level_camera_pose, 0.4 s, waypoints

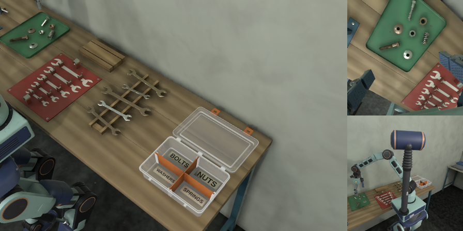R -602 887 1224, 0 100 0, 98 0 22, 138. Base. Camera 1851, 0 79 62, 100 0 0
R349722556500600500598500522138 B500500500

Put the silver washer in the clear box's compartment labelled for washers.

R349730553500600500595500531097
